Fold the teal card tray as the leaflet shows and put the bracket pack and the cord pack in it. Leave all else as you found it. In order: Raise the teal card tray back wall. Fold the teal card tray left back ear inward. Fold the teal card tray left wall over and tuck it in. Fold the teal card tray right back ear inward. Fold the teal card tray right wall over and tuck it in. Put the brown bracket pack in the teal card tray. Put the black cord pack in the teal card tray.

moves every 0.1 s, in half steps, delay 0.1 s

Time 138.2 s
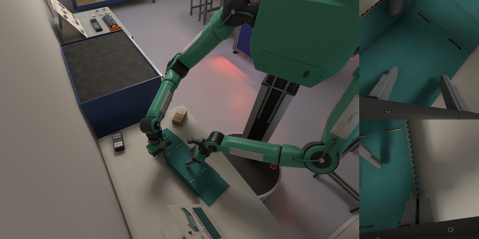C550 R476719373530590467425501434002e492655477 L504721381449585515528500596063e616651339

L514462399496512490500
L514464399496514490493
L514466399497514492500
R503522501 L512472400497514492497
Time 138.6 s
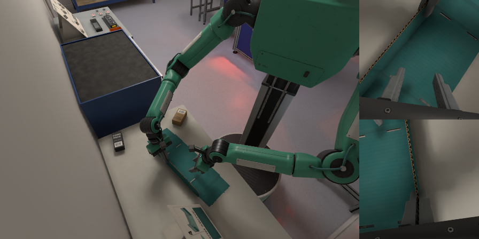C550 R477719373530590467425501434002e492655477 L508712361456588516536501593048e618641326

L506492404497514492500
L501514419498512494500
L508542460501504497500
L518554503502494499500
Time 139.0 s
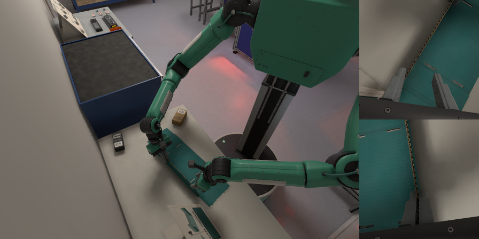C550 R477719373530590467425501434002e492655478 L509710342462591519545500589045e619634320

L526540533502482499500
L528514544503474498500
L519500549506468498500
L507500552506464498500
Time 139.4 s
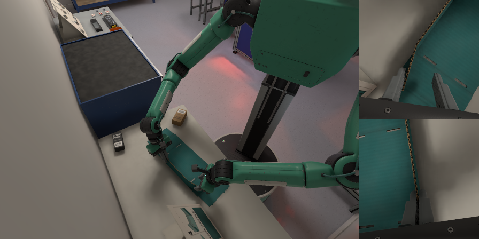C550 R477719373530590467425501434002e492655478 L514717346461591517535498594045e623639322

L494500551506462498500
L483500551506462498500
L470498545507464500500
L461498539507464500500
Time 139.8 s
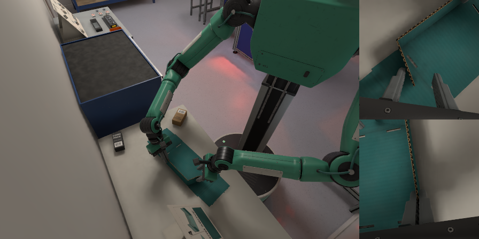C550 R477719373530590467425501434002e492655478 L513717356458590510508493599045e623645327

L450498529507464500500
L445498518507464500500
L442498506506464501500
L446498497506466501500
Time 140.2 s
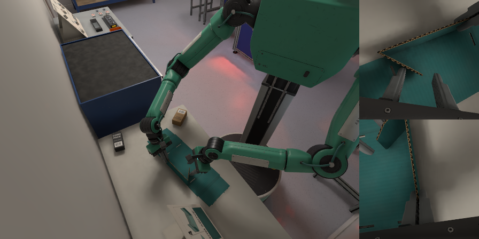C550 R477719373530590467425501434002e492655477 L503717363456590504481487597045e615649337

L466498495503478501500
hold
hold
hold
